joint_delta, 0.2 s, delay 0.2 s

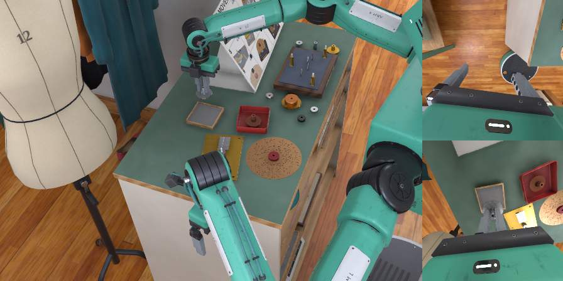R joints 102 1 -107 52 -70 85 -53, 725 30 129, -1 0 -100, -98 -20 1, 12. L joints -51 84 79 125 104 -115 33, 348 489 224, 0 0 -100, 0 -100 0, 110. Torso joints 608. Base. Camera -75 965 1209, 44 -52 -73, -82 -57 -9

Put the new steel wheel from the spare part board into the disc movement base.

R555625512675504511547488 B500500500
